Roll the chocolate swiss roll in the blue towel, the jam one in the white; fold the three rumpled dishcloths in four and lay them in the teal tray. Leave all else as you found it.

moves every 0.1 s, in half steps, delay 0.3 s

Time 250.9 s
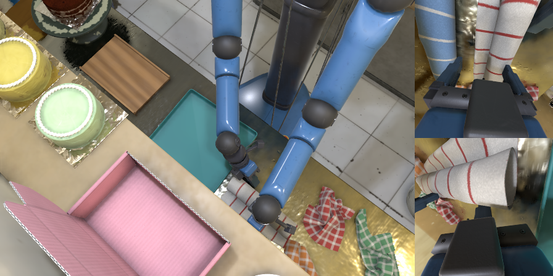C570 R530809313542582460441558557000e507743414 L531797282501600500567499574094e572735350

R502496492
R498494494 L500496500
R494494494 L500494500
R492492494 L500494500
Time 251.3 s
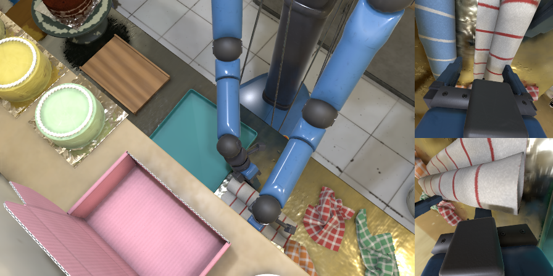C570 R531809311542582460441558557000e507742412 L531797282501600500567499574094e572735350

R494492494 L502494500
R494492494 L502492500
R494490494 L502490500
R494490494 L502490500
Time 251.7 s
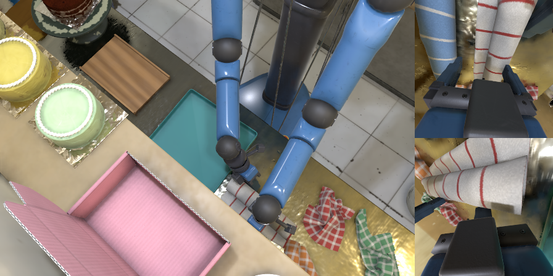C570 R530808309542582461441557557000e507741410 L531796282501600500567499574094e572735350

R496492494 L502492500
R496492496 L502492498
R494492496 L502490498
R494492494 L502490498
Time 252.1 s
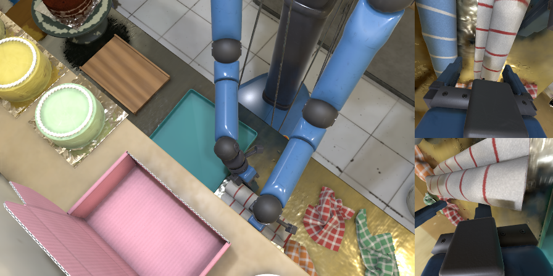C570 R529806308542582460441558557000e506741409 L531794281501600500567499574094e572735350

R496492494 L504490498
R496492494 L506490498
R496490494 L506490498
R496492496 L506490498
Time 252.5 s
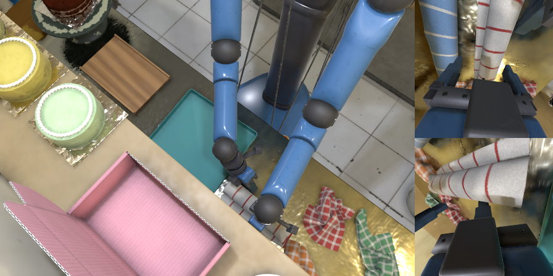C570 R528805307542582460441558557000e506740408 L532793281501600500567499574094e572735350

R494492496 L506490498
R496494496 L506490498
R496494496 L506490498
R496494498 L506490498
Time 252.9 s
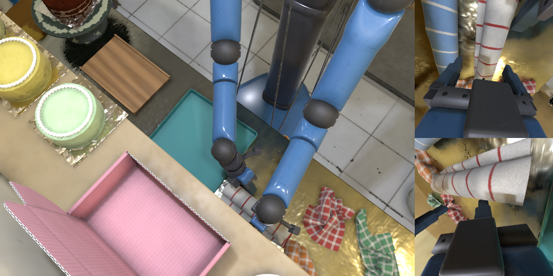C570 R527803306542582460441558557000e506740407 L533791280501600500567499574094e573735349

R496494496 L506490496
R496494496 L506492496
R496494496 L506492496
R496496496 L508492498
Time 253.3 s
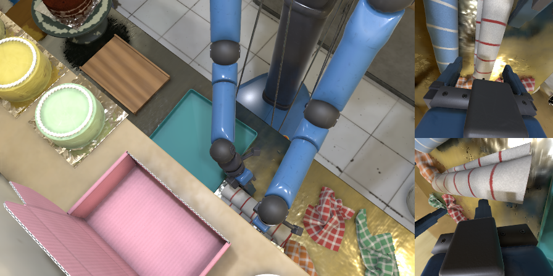C570 R526802305542582461441558557000e505739407 L534788280501600500567499574094e573735349

R496496496 L508492498
R496494496 L508492498
R496494496 L508490496
R496496496 L508492496
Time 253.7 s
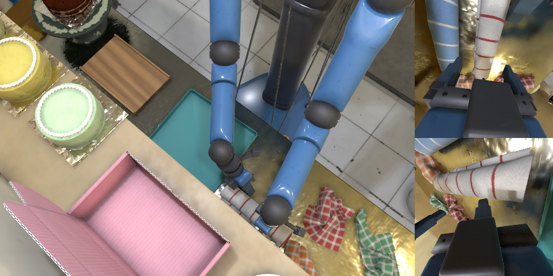C570 R525801304542582460441558557000e505739406 L536787279501600500567499574094e574735349

R498496496 L508492496
R498496496 L508492496
R496496496 L508492496
R496496496 L508494498
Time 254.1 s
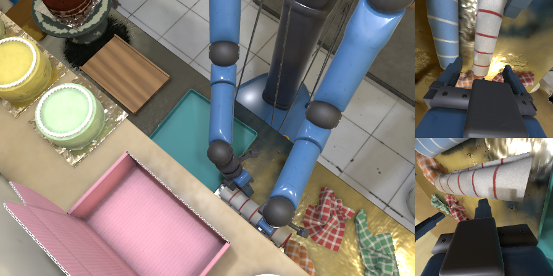C570 R524800303542582460441558557000e504738405 L537785278501600500567499574094e574735348

R496496496 L508494498
R494496496 L508494496
R494496496 L508492496
R494496494 L508492496
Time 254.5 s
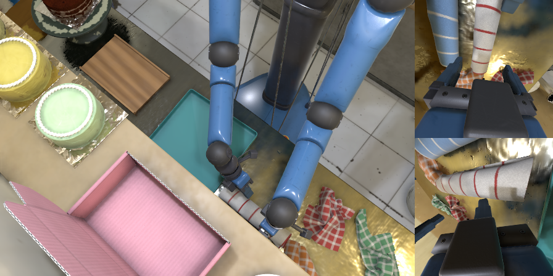C570 R523799302542582460441558557000e504738404 L539783277501600500567499574094e575735348

R494494494 L508494496
R494494494 L508494496
R494496494 L506494498
R494496494 L506496498
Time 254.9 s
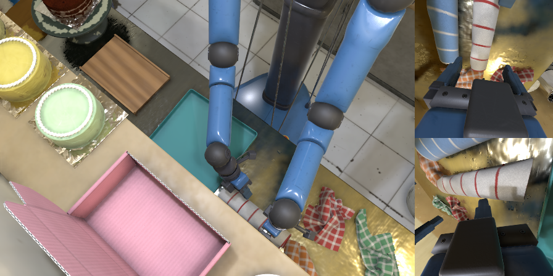C570 R522798301542582461441558557000e504737403 L541782276501600500567499574094e576735347

R496498496
hold
hold
R502496502
